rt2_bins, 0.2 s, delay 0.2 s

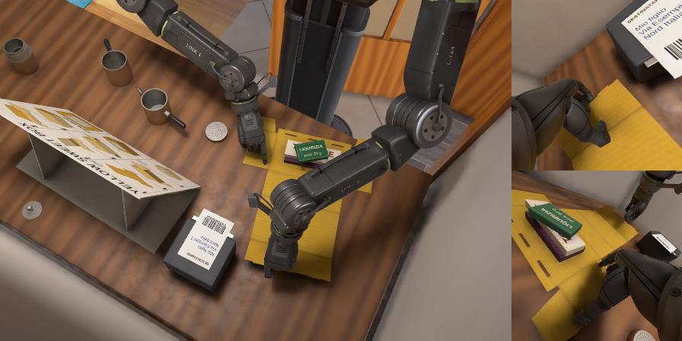R 300 -46 790, -9 17 -98, 88 47 0, 63, tips 12 -13 102, 13 89 103, 5 37 62, -8 34 56, -17 33 50. L 562 73 821, -25 -2 -97, -96 -9 26, 27, tips 13 -15 90, 12 -71 92, 5 -37 62, -8 -34 55, -18 -33 50. Base. Camera 800 87 1758, -40 -12 -91, -33 94 3

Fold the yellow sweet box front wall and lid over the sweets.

0 128 128 128 128 128 128 104 128 129 128 128 126 129 128 128 128 128 128 128 128 128 128 128 128 128 128 128 128 226 129 128 128 128 130 128 128 128 128 128 128 128 128 128 128 128 128 128
